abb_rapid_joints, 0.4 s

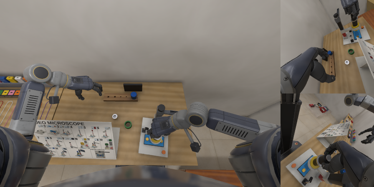R joints 75 60 -131 123 66 -47 -47, 227 -86 235, 4 1 -100, -16 99 0, 28, tips 15 25 124, 24 67 125, 6 67 125, -10 43 56, -22 42 51. L joints 80 42 -75 101 74 -89 -57, 402 249 302, 0 0 -100, -36 93 0, 72, tips 15 -3 125, 24 -90 126, 6 -90 126, -10 -40 66, -22 -39 59. Torso joints 829. Base. Head 0 60. Camera 99 0 853, 49 0 -87, 0 -100 0
T_ROB_R: MoveAbsJ [74.9,60.3,-131.5,122.8,66.5,-47.3,-47.1], vmax, fine, tool0;
T_ROB_R: g_MoveTo 27.7;
T_ROB_R: Set_thumb [15.3,24.5,124.4];
T_ROB_R: Set_index [24.0,67.1,125.1];
T_ROB_R: Set_middle [6.0,67.3,125.3];
T_ROB_R: Set_ring [-10.5,42.7,56.0];
T_ROB_R: Set_little [-22.0,42.1,51.1];
T_ROB_L: MoveAbsJ [80.0,41.5,-75.4,101.4,74.5,-88.7,-57.1], vmax, fine, tool0;
T_ROB_L: g_MoveTo 71.9;
T_ROB_L: Set_thumb [15.1,-3.4,124.6];
T_ROB_L: Set_index [23.9,-90.3,125.7];
T_ROB_L: Set_middle [6.2,-90.3,125.6];
T_ROB_L: Set_ring [-9.8,-39.8,66.5];
T_ROB_L: Set_little [-21.6,-38.5,59.1];
Set_torso [829.3];
Set_base [0.0,0.0,0.0];
Set_head [0.0,60.3];

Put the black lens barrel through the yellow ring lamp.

T_ROB_R: MoveAbsJ [74.9,58.1,-135.3,117.7,65.4,-43.6,-50.2], vmax, fine, tool0;
T_ROB_R: g_MoveTo 12.8;
T_ROB_R: Set_thumb [17.2,52.0,115.3];
T_ROB_R: Set_index [22.1,54.2,121.2];
T_ROB_R: Set_middle [5.8,53.1,119.7];
T_ROB_R: Set_ring [-10.6,42.4,56.0];
T_ROB_R: Set_little [-21.3,41.3,51.6];
T_ROB_L: g_MoveTo 72.1;
T_ROB_L: Set_thumb [15.0,-3.6,124.6];
T_ROB_L: Set_index [23.9,-90.4,125.7];
T_ROB_L: Set_middle [6.1,-90.9,125.5];
T_ROB_L: Set_little [-21.4,-38.5,59.2];
Set_base [0.1,-0.1,0.0];
Set_head [0.1,60.2];
